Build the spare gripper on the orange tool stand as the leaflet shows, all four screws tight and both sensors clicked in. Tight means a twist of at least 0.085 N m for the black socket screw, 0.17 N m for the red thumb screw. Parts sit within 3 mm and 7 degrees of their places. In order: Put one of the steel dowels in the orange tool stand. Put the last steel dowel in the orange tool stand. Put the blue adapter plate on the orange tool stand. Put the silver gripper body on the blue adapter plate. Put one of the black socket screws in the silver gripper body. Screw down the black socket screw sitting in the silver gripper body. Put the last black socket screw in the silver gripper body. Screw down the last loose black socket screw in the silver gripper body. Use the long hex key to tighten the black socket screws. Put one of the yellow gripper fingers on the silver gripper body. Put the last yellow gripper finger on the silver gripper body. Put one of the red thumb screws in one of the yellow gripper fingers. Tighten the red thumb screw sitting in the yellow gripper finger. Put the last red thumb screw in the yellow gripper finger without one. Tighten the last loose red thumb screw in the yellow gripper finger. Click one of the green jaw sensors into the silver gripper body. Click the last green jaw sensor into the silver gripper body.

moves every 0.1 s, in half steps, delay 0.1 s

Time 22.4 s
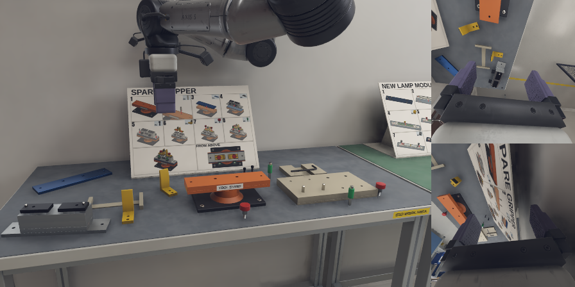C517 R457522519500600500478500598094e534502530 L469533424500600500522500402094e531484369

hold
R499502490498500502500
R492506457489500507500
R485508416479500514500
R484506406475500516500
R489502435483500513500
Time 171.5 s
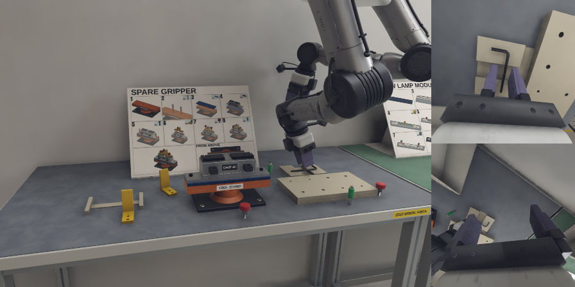C517 R569550538482597513558500582094e644511485 L570590493533594508523500403024e570520414

L502510494
L503518492
L502522494
L500520498
L500516500
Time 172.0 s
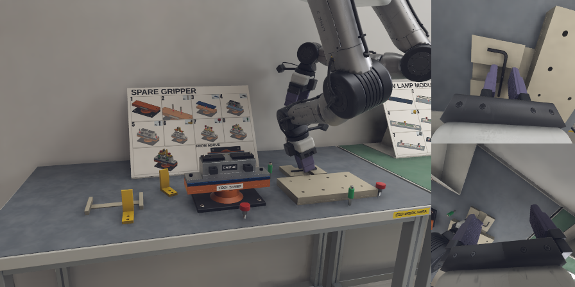C517 R569550538482597513558500582094e644511485 L571594492533594508523500403024e569521413

L500510500
L500506500
L500502500
hold
L500500500500502500476
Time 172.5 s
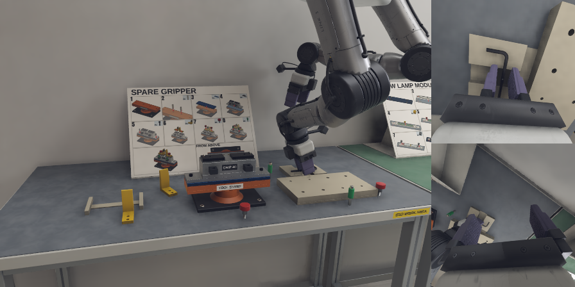C517 R569550538482597513558500582094e644511485 L571596492533594508523500403024e568521414

hold
L500500500500500500500
hold
hold
hold
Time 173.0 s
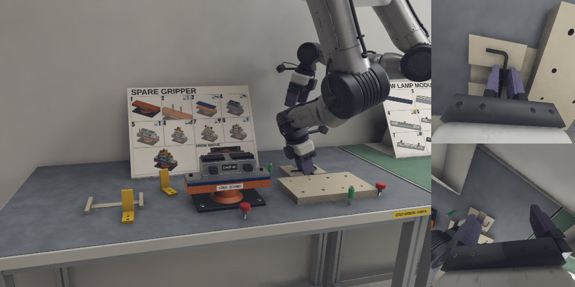C517 R569550538482597513558500582094e644511485 L571596492533594508523500403013e568521414

hold
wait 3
L500498500
L500494500
L498482500500502502500
L496470498502506504500
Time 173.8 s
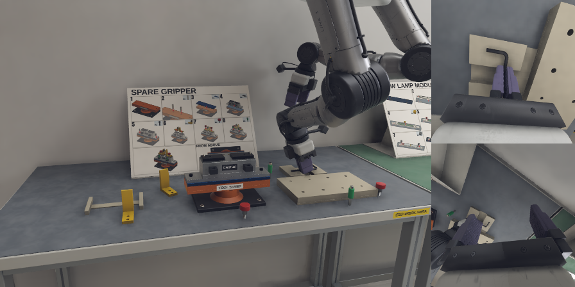C517 R569550538482597513558500582094e644511485 L571596492533594508523500403005e569521414

L488464497501520516500e489504485
L478466494502538528500
L464472493502556542500
L457480490502568550500
L451484490501572556500
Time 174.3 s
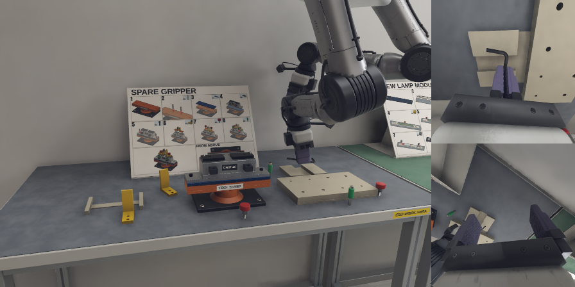C517 R569550538482597513558500582094e644511485 L566587491515599503496504400005e564522410

L449482492501572558500
L449480490499570560500
L449480488499568560500e431510482
L451478486499568562500e427508480
L453478484497566564500e430504478
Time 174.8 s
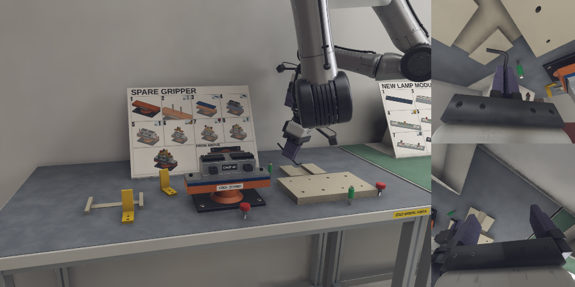C517 R569550538482597513558500582094e644511485 L553582488464593510437484424005e548526406

L459476483497564564500e432500476
L462474479496564566500e430496474
L466474471496564566500e428492470
L473474466498562568500
L478472456500562568500
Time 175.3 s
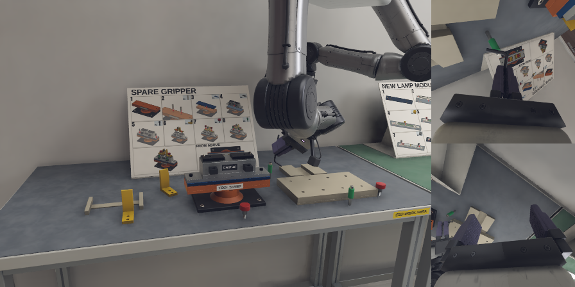C517 R569550538482597513558500582094e644511485 L542575482431560541428438470005e529525399

L482470446500560570500
L488470433502560570500
L492472423504558569500e423466455
L495480419505552561500e431464462
L496492425506544551500
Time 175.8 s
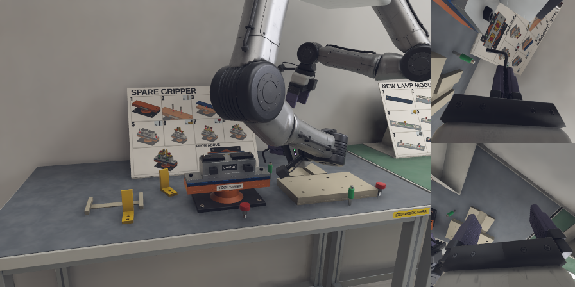C517 R569550538482597513558500582094e644511485 L538567467442516580473404499005e510519387

L500508450503530532500
L500518474503514516500
L501516492501506506500
L500510498
hold
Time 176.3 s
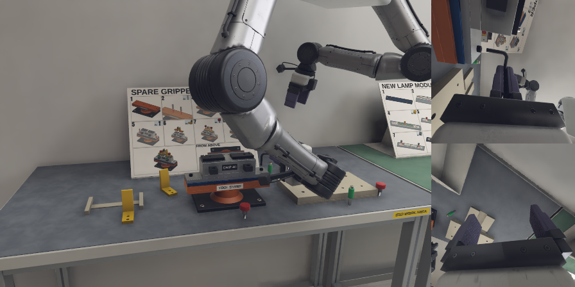C517 R569550538482597513558500582094e644511485 L538569455460499592500400500005e503515383

hold
hold
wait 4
L500502500500498500500
L500504500
L502506500500498502500
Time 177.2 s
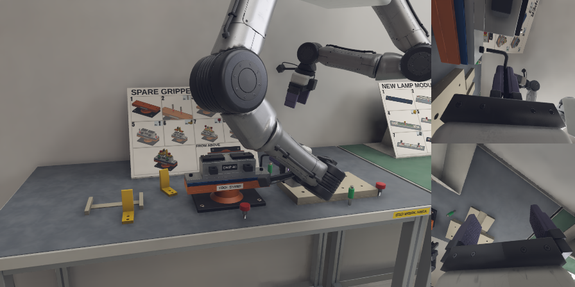C517 R569550538482597513558500582094e644511485 L538570455460500592500400500005e503515383

L500506500
L500506500
L500506500
L500506500
hold
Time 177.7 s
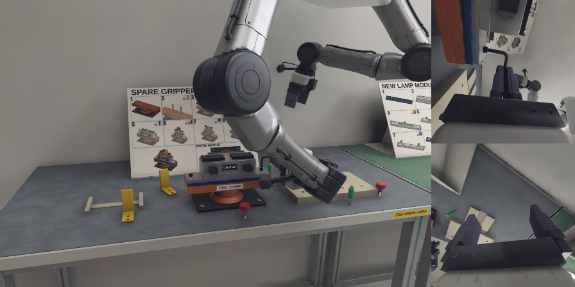C517 R569550538482597513558500582094e644511485 L538571454459499591501400500005e504515384

L500502502
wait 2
L500502498498506498500
L500502496500512500500
L501502494500520500500
L501502492500524500500
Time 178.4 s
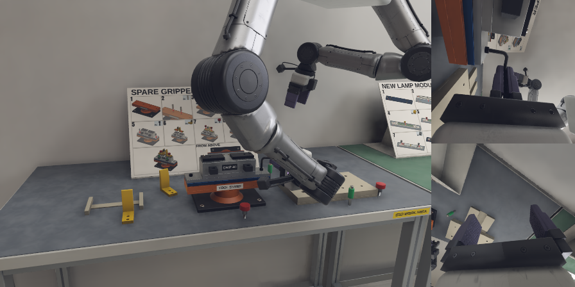C517 R569550538482597513558500582094e644511485 L538572454463499593501400500005e503515384

L499502492498526500500
L499502492498528500500
L499502490498528500500
L499502490500528500500
L499502492500522500500
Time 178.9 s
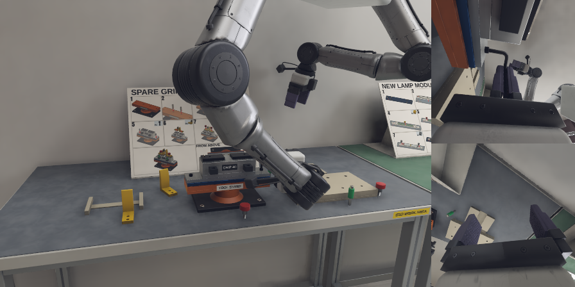C517 R569550538482597513558500582094e644511485 L538572452485499599501400500005e495511384

L499502494498516500500
L498502496498510500500
hold
hold
L500502500500498502500
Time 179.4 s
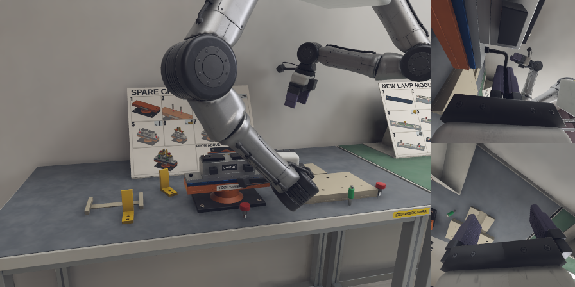C517 R569550538482597513558500582094e644511485 L538571451497499600501400499005e491509384

L500502502500494502500
L500500504500490500500
L500496504498488500500
L500484504498490500500e500498496
L500470500500492500500
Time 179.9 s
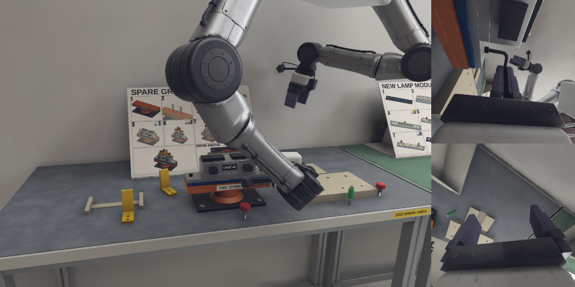C517 R569550538482597513558500582094e644511485 L538571451490500600501400500005e493510384

L497456494498492496500
L495450484493486491500
L487462465480470480500
L483482444470454469500
L480498430465442461500
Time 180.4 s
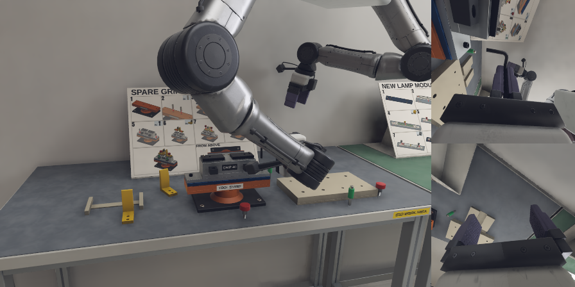C517 R569550538482597513558500582094e644511485 L537561448476509597493401507005e491505376

L476506424463434459500e528480452
L476508424465428459500e527484460
L476510424469426459500e527486466
L478508426473424462500e525486470
L480508430475420464500e522490476
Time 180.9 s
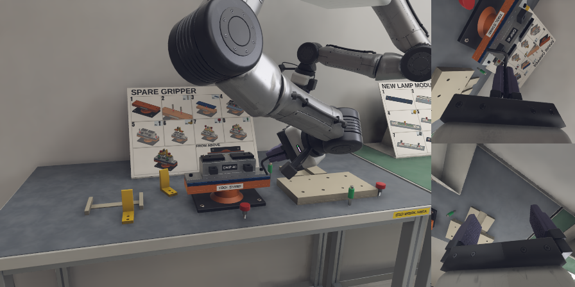C517 R569550538482597513558500582094e644511485 L531562428439552560448417519005e498499363

L481506434477418466500e518492481
L483504436479418468500e513490485
L483504440480416470500e509490487
L484504447482414472500e505490488
L484502454484414475500e501490490
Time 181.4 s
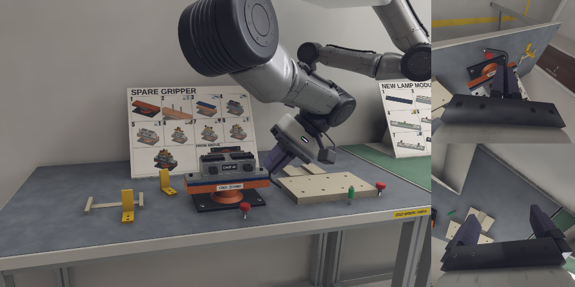C517 R569550538482597513558500582094e644511485 L526563410438579497423439483005e502496357

L485502459484414479500e497490492
L485500465482414478500
L486500473484414479500
L486498481484414481500
L485498485481414482500
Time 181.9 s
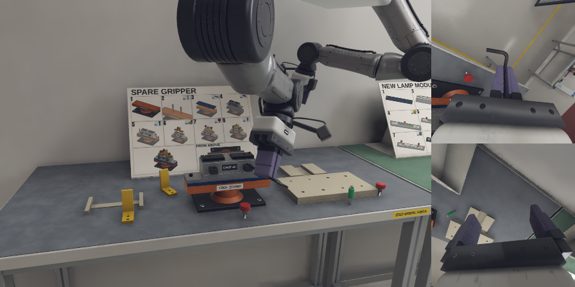C517 R569550538482597513558500582094e644511485 L522564400480584449445448435005e502493355

L485498493481414482500
L484498501482414480500
L483496509480414480500e492496499
L481494514480414480500
L478494522480416480500
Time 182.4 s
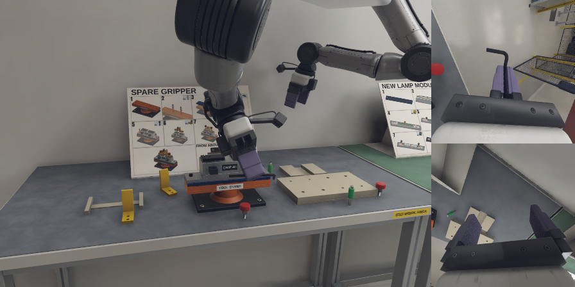C517 R569550538482597513558500582094e644511485 L518563399540572443497439421005e500491353

L478496528480416478500
L475496536480416474500
L470494542480416472500
L468494545480418472500
L466494549482418470500
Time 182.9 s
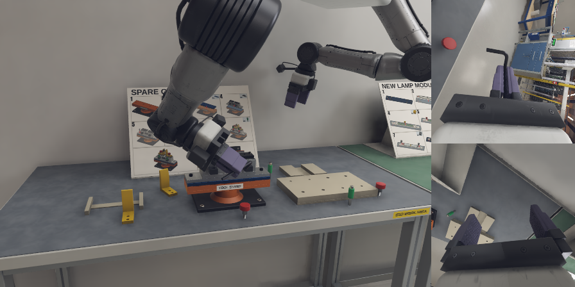C517 R569550538482597513558500582094e644511485 L511562407585550483536422449005e502493355

L461494555485418467500
L459494559487420463500
L455494562489420459500
L453494562492422457500
L453498562496426457500
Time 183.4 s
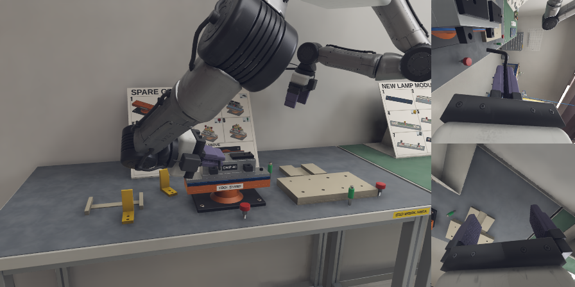C517 R569550538482597513558500582094e644511485 L500560422586522546530405489005e509500358

L455504558497432460500
L466522543501450470500
L480538526502468482500
L491540515501484492500
L498534506
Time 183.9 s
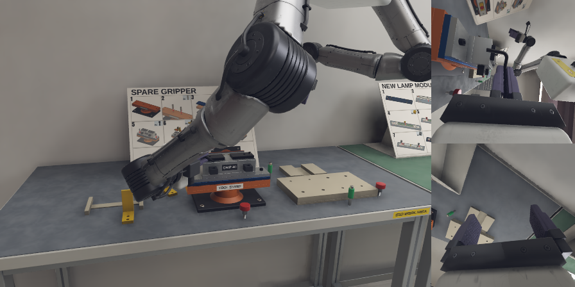C517 R569550538482597513558500582094e644511485 L489564434555500584502400499005e517509366

L500522502
L500512500
hold
hold
hold
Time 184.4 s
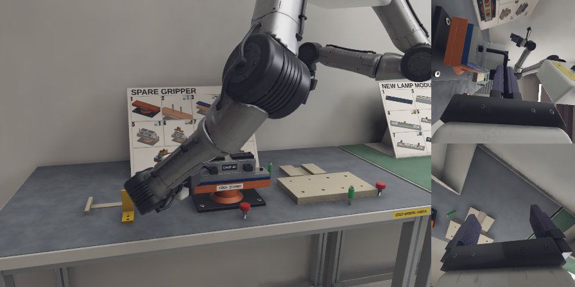C517 R569550538482597513558500582094e644511485 L489569435553500585501400499005e517512370

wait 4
L502502502
L502504502
L502506502
L500506500
L500506500
